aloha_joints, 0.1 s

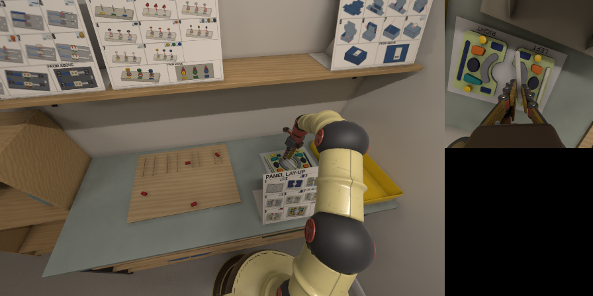R joints 6 35 26 67 1 52 131, 725 -72 94, -1 1 -100, -68 74 1, 11. Torso joints 258. Base. Camera 56 206 904, 63 12 -77, 19 -98 0
[0.110, 0.616, 0.458, 1.172, 0.016, 0.899, 2.280, 0.09, 0.258, 0.000, 0.000, 0.000]

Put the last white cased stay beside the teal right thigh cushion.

[0.181, 0.725, 0.404, 1.054, 0.005, 0.958, 2.391, 0.06, 0.257, 0.000, 0.000, 0.000]
